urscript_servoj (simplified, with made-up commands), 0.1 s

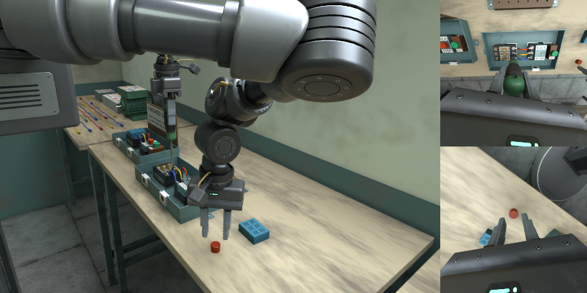R joints 87 44 -122 130 -64 -23 122, 350 -291 870, 0 0 -100, -76 65 0, 34. L joints 127 -8 -128 121 -37 13 -159, 384 19 1039, 1 0 -100, -18 -98 0, 34. Torso joints 805. Camera 73 -736 1272, 50 78 -36, 85 -53 2
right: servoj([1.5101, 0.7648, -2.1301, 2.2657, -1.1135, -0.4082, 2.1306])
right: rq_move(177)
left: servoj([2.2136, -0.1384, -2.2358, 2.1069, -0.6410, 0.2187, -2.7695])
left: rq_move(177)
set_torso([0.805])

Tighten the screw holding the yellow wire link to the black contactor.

right: servoj([1.5095, 0.7642, -2.1305, 2.2673, -1.1139, -0.4100, 2.1328])
left: servoj([2.2040, -0.1204, -2.1984, 2.1103, -0.6867, 0.2273, -2.3688])
left: rq_move(254)
